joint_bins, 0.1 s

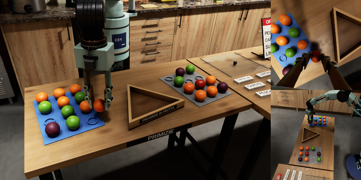R joints 31 60 64 0 55 14, 889 -520 93, 1 0 -100, 71 71 1, 51. Torso joints 149. Base. Camera 1545 -790 591, -70 47 -53, 55 84 2

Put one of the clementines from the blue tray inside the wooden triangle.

124 125 134 128 126 130 70 128 128 128 128
